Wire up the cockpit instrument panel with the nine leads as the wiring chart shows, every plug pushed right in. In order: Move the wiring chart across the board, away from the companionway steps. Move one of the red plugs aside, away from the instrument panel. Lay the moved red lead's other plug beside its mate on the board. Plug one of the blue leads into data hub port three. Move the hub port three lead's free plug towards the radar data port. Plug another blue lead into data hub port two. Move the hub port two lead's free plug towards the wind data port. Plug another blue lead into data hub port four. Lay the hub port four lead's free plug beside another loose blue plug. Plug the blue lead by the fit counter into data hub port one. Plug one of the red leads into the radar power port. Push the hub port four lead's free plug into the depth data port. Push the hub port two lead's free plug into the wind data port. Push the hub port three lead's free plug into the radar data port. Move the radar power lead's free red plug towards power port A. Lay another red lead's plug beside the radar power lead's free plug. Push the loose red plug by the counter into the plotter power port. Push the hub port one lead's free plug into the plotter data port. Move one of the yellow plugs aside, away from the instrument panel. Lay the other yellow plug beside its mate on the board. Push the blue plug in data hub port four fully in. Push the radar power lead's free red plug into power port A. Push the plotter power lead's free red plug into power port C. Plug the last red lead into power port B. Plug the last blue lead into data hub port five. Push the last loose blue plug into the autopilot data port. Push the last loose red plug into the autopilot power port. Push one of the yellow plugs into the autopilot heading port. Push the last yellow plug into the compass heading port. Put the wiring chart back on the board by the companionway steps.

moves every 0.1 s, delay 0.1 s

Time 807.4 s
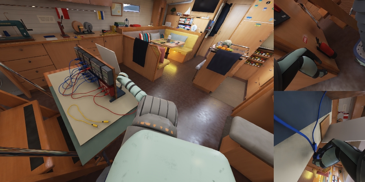C542 R486636434550574544434500575005t513526604i513550606m506537554e526605342 L452719155500600500588500453013t513479605i513443605m505463562e504613128 E428540

hold
hold
hold
hold
hold
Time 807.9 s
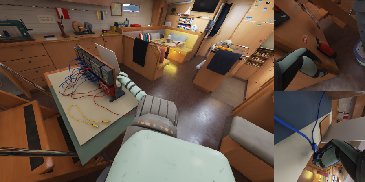C542 R486636434550574544434500575005t513526605i513550606m506537553e526605342 L452719155500600500588500453013t513479605i513443605m505463562e504613128 E428540

R501494498t501509497
R503490495i502491497e507499500
R506485492t501509497m500500499e511500498
R509482488i502490497e513502496
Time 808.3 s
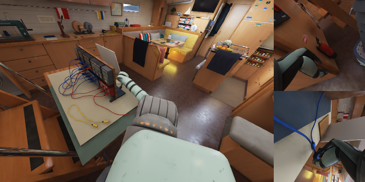C542 R487633433550574544434500575005t513527604i513551606m506537553e527605342 L452719155500600500588500453013t513479605i513443605m505463562e504613128 E428540

R512480482500501500500t501510497i501489496
R516480477t501512496i501487495
R520484471500502500500t502514495i502485494
R521488466t502516495i503484494
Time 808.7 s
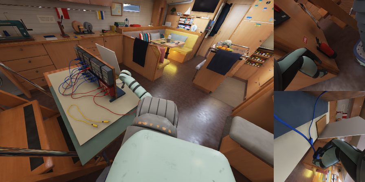C542 R493625424550575544435500576005t513527604i513550605m506537553e534607338 L452719155500600500588500453013t513479605i513443605m505463562e504613128 E428540

R521490464500503500500t502518494i503483493
R519492462500504499500t502520493i503481492
R513493460500504499500
R507495458500505499500i501480491
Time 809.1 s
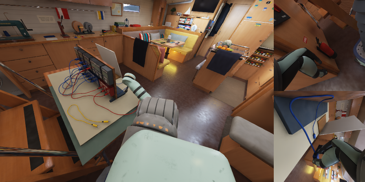C542 R500622410552574542437499578004t513527604i515550606m506537553e543612328 L451719155500600500588500453013t513479605i513443605m505463562e504613128 E428540

R501496457499507499500t505518493i494481490
R496497457499508500500t509516494i493481490e486518476
R491497458499508500500t512516493e481517476
R487497459499508499500t512519493i501481492e474517476
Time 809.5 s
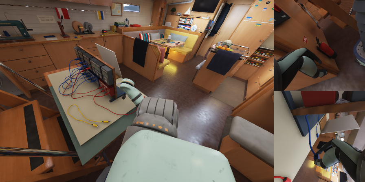C542 R501620389555575537445499584003t509528604i515549605m506537553e542620316 L452719155500600500588500453013t513479605i513443605m505463562e504612128 E428540

R482497460500508499500
R477497462500508499500t504520492i502482492
R473496465499508500500
R470496467499509500500t498519493
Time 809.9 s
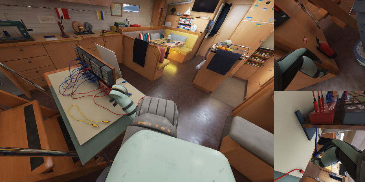C542 R494619374559574532454499589004t519527604i515550606m506537552e529627306 L451719155500600500588500453013t513479605i513443605m505463562e504613128 E428540

R468496467499509499500i497479490
R468496468500507499500e460502481
R467494472500505500500t505519493i496479490e464499485
R466493477500504500500t506519492i502480491e464496488
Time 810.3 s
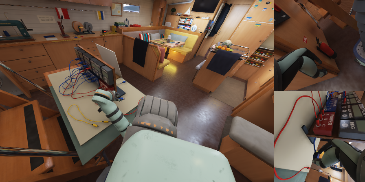C542 R480618358563574524465500594004t514527604i514550606m506537552e511629297 L452719156500600500588500453013t513478605i513443605m505463562e505612128 E428540

R464491483499501500500i503481492e465494492
R462489489499497500500t501519492
R460486494500495500500t497518493
R458486497500494500500i498478490
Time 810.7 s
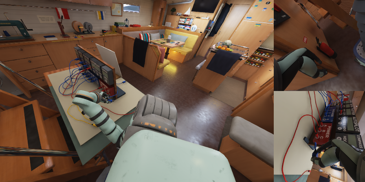C542 R463614352563574523465500594003t519528604i520550606m506537552e495627294 L452719155500600500588500453013t513479605i513443605m505463562e505613128 E428540

R459487501500493501500
R461488504500492501500t502518493i497478489
R464490509500491501500t503518493i501479490e481488516
R466493514500491501500e485488521
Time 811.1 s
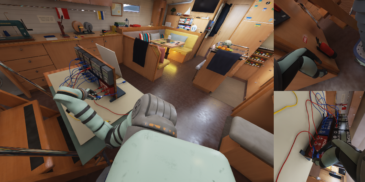C542 R445608353560574530456500590003t516528604i514550606m506537552e482621296 L452719155500600500588500453013t513479605i513443605m505463562e505613128 E428540

R467496519500490501500i503480491e489488523
R469497523500490501500e491488525
R470498524500490501500e493487527
R470499525500490501500
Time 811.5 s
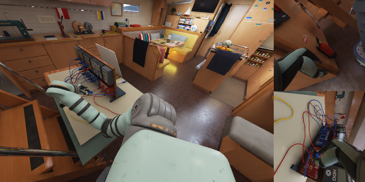C542 R430607362556574538444500583003t518528604i513550605m506537552e476616306 L452719155500600500588500453013t513478605i513443605m505463562e505613128 E428540

R472501526500491501500t499518493i504481492
R475503526500491502500
R478507526500492502500t498518493
R481511528500494501500
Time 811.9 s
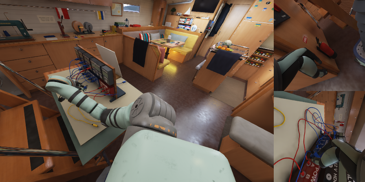C542 R419608371552574544435500576003t518528604i513550605m506537552e473609317 L452719155500600500588500453013t513479605i513443605m505463562e505613128 E428540

R483514528500495501500
R485517528
R489519528500497502500
R494519527500497502500
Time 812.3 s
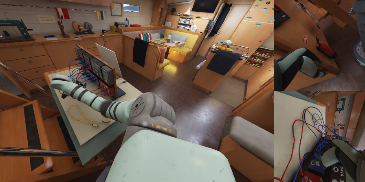C542 R410615384549574547431501572004t515527604i513550605m506537552e472602325 L452719155500600500588500453013t513479605i513443605m505463562e505613128 E428540

R499517525
R505515522
R510512519500499501500
R512509517
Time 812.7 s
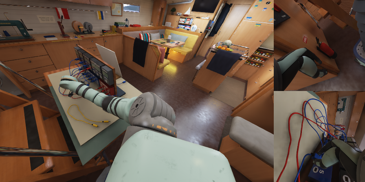C542 R410624396547574548429500570004t512527604i513550605m506537552e473598331 L452719155500600500588500453013t513479605i513443605m505463562e505613128 E428540

R512505515500499501500
R510503511e510499509
R508500507
R505499504t504514496i502487495
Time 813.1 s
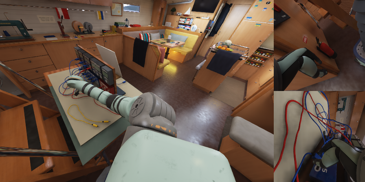C542 R414627402547574548428500570004t512527604i513550605m506537552e477599334 L452719155500600500588500453013t513479605i513443605m505463562e505613128 E428540

Rt503509498i501492497
hold
R501498500
Rt503510497
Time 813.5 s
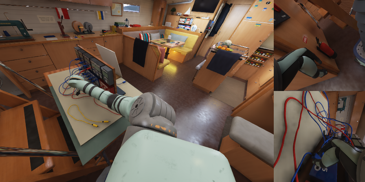C542 R415627402546574548428500570005t513526604i513550605m506537552e479598335 L452719155500600500588500453013t513479605i513443605m505463562e505613128 E428540

hold
hold
hold
hold
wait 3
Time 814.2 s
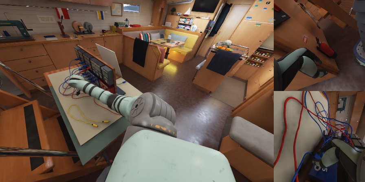C542 R415627403546574548428500570005t513526604i513550605m506537552e478598335 L452719155500600500588500453013t513478605i513443605m505463562e505613128 E428540

R502499501499501502500
R503499502498503504500
R503500502497504506500
R503500502496504508500
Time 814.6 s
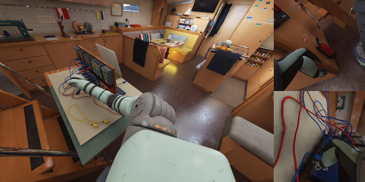C542 R416627403545577545430498572005t513526604i513550605m506537552e479598335 L452719155500600500588500453013t513479605i513443605m505463562e505613128 E428540

R503500502496504508500t503511497i501491498
R504500503496504508500
R504500503496503507500t504513496i502489497
R504499504497503506500t503515495i502487495
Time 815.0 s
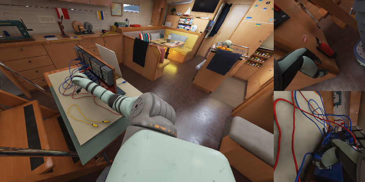C542 R417629404537585537435495576005t513526604i513550606m506537552e480599336 L452719155500600500588500453013t513479605i513443605m505463562e505613128 E428540

R505499504t504517494i503485494
R505499504t504519493i503483493
Rt504521492i503482492
R501498500500500501500
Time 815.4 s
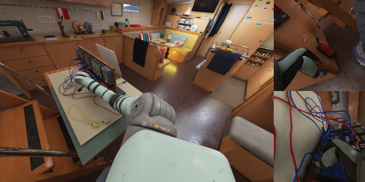C542 R418629406535587535437494577004t513527604i515550606m506537552e481600336 L452719155500600500588500453013t513479605i513443605m505463562e505613128 E428540

Rt504518494i502484494
Rt504515495i502487495
Rt504518494i502485494
Rt504512496i499490496
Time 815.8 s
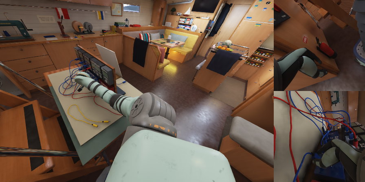C542 R418629406534587535437494577004t513527604i516550606m506537552e482600336 L452719155500600500588500453013t513478605i513443605m505463562e505613128 E428540

Rt503510497i499492497
hold
Rt504511497i501490497
Rt504514496i502488496
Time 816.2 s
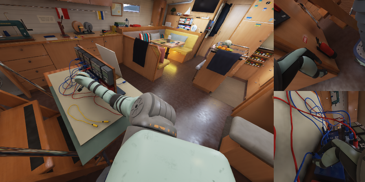C542 R418629406534587535437494577005t513527604i513550606m506537552e482600336 L452719155500600500588500453013t513479605i513443605m505463562e505613128 E428540

R501498500500501502500t504516495i502486495
R502496500499502505500t504518494i503484494
R502495500498503508500t504520493i503482493
R502495501498504509500t504521492i503481492
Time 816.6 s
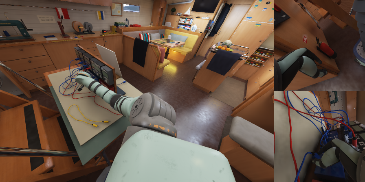C542 R418628406530589533439492578004t514527604i514550606m506537552e482600336 L452719155500600500588500453013t513479605i513443605m505463562e505613128 E428540

R503496501498503508500
R502496500498502507500
hold
R501498500500501501500
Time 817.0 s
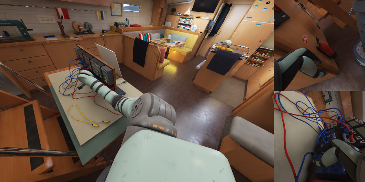C542 R418627406521593529443488581004t513527604i516550606m506537552e484602336 L452719155500600500588500453013t513479605i513443605m505463562e504613128 E428540

R501498500t504517494i500483493
Rt504511496i499489496
Rt504509497i499491497
Rt504512496i500490496
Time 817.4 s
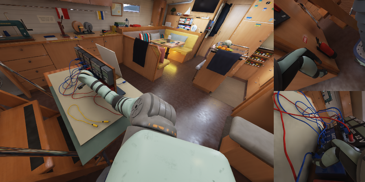C542 R419627406521593529443487581004t513527604i514550606m506537552e485602336 L452719155500600500588500453013t513479605i513443605m505463562e505613128 E428540

Rt504515495i501488496
Rt504517494i502487495
Rt504518493i503485494
Rt504520492i503483493
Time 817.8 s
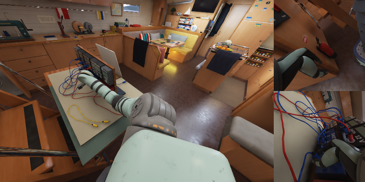C542 R419627406521593529443487581004t514527604i513550605m506537552e484602336 L452719155500600500588500453013t513479605i513443605m505463562e505613128 E428540

Rt504521492i503482493
R500498500500499500500
R500498500499498499500
R500498501499497498500
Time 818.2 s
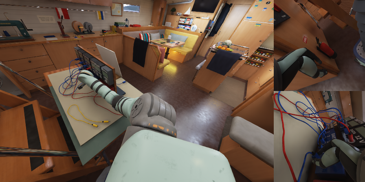C542 R418627406521593529443488581004t514527604i513550605m506537552e485602336 L452719155500600500588500453013t513479605i513443605m505463562e505613128 E428540

R500498501499497498500
R500499501498497498500
hold
hold
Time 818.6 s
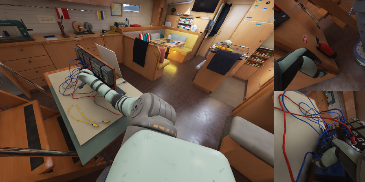C542 R418627406523593528438492578004t514527604i513550606m506537552e484601337 L452719155500600500588500453013t513479605i513443605m505463562e505613128 E428540

hold
hold
hold
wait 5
Rt503520492i503481492
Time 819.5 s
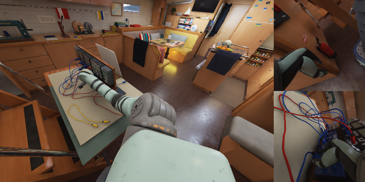C542 R418627406523593528438492578004t514527604i513550606m506537552e484600337 L452719155500600500588500453013t513479605i513443605m505463562e505613128 E428540

hold
hold
Rt503517494i499483493
Rt504511497i497488495
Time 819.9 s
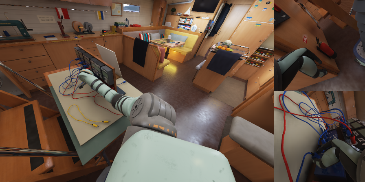C542 R418627406523593528438492578003t513528604i518550606m506537552e484600337 L452719155500600500588500453013t513479605i513443605m505463562e505613128 E428540

Rt504508498i496490497
Ri499491497
Rt504510497i500492497
R501498499501501500500t504513496i502491497
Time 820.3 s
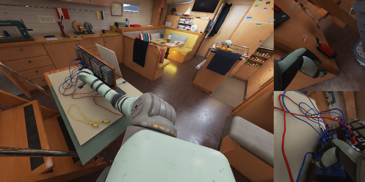C542 R418627406523593528438492578005t514526604i513550606m506537552e484600337 L452719155500600500588500453013t513479605i513443605m505463562e505613128 E428540

R501498499502502501500t504515495i502489496
R502498499502503501500t503516494i502486495
R502498499503504501500t503518494i502484494
R502498499503504502500t504520493i503482493
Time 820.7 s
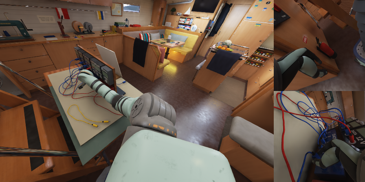C542 R419627406523593529441489580004t514527604i513550606m506537552e484601337 L452719155500600500588500453013t513479605i513443605m505463562e505613128 E428540

R502498498503504502500t504520492i504481492
R502498499503504501500t504518493i503483493
R502499499502503501500i501483493
R501499499501502501500t503514495i501487495
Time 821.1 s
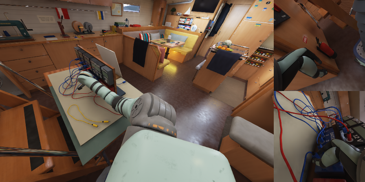C542 R419627406522592532446485583004t514527604i514550606m506537552e485603335 L452719155500600500588500453013t513479605i513443605m505463562e505613128 E428540

Rt503509497i499490496
Rt503510497i501491497
Rt503513496i502489496
Rt503515495i502487496
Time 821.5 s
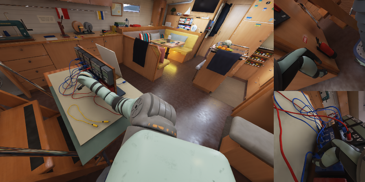C542 R419627406522592532447484583005t514526604i513550605m506537552e485603335 L452719155500600500588500453013t513479605i513443605m505463562e505613128 E428540

Rt503517494i502485495
Rt503519493i503483493
Rt503521492i503481492
hold
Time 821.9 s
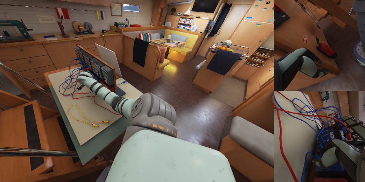C542 R419627405522592532447484583004t514527604i513550606m506537552e485603335 L452719155500600500588500453013t513479605i513443605m505463562e505613128 E428540

Rt503518493i501484493
Rt504513496i498487495
Rt504509498i497491497
Ri501492498
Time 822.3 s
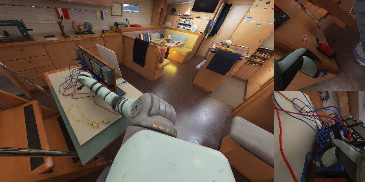C542 R419627406522592532447484583004t513527604i513550606m506537552e485603335 L452719155500600500588500453013t513479605i513443605m505463562e505613128 E428540

Rt503512497i501490497
Rt503515495i502488496
Rt503516494i502486494
Rt504518493i503484493
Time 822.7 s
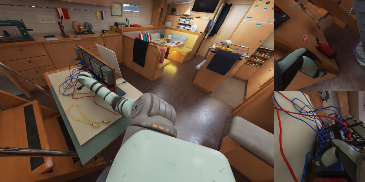C542 R419627405522592532447484583004t514527604i513550606m506537552e485603335 L452719155500600500588500453013t513479605i513443605m505463562e505613128 E428540

R501498500t504518493i503483493
Rt504520492i504481493
Rt503520492
Rt502518493
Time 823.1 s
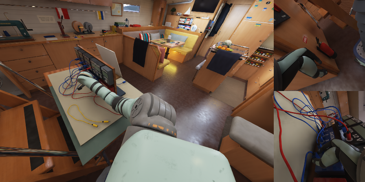C542 R419627406522592532447484583003t514528604i522550606m506537552e485603335 L452719155500600500588500453013t513478605i513443605m505463562e505613128 E428540

Rt504511496i490486494
Rt506506499i488491496
hold
Ri499490496
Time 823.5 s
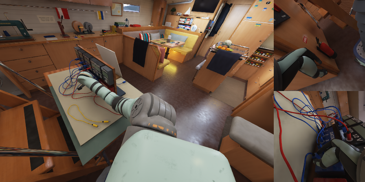C542 R419627406522592532447484583005t513526604i514550606m506537552e485603335 L452719155500600500588500453013t513479605i513443605m505463562e505613128 E428540

R501498500501500499500t504511497i501493498
R500498500501499499500
R499498500501498498500
R499498500502498497500
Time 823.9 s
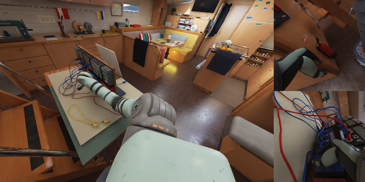C542 R419627406523591533446484583005t515526605i513550606m506537552e485603335 L452719155500600500588500453013t513479605i513443605m505463562e505613128 E428540

R500498500502498497500t502511497i501492497
R500498500502499498500t501510497
hold
hold
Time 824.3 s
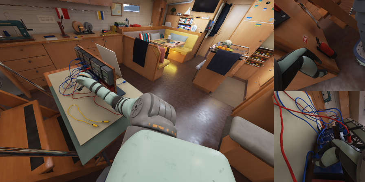C542 R419627406526590536444484581005t514526604i513550605m506537552e484602335 L452719155500600500588500453013t513479605i513443605m505463562e505613128 E428540

hold
hold
hold
hold
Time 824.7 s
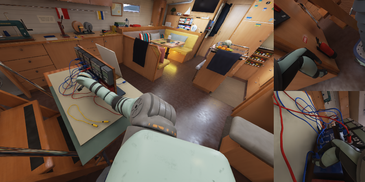C542 R419627406526590536444484581005t514526604i513550605m506537552e484602335 L452719155500600500588500453013t513479605i513443605m505463562e505613128 E428540

hold
hold
hold
hold
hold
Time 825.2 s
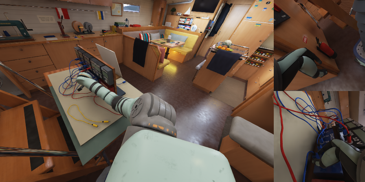C542 R419627406526590536444484581005t514526604i513550605m506537552e484602335 L452719155500600500588500453013t513479605i513443605m505463562e505613128 E428540

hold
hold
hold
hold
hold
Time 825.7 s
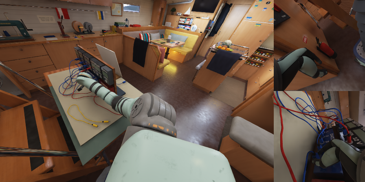C542 R419627406526590536444484581005t514526604i513550605m506537552e484602335 L452719155500600500588500453013t513479605i513443605m505463562e505613128 E428540

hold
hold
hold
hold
Rt500510497
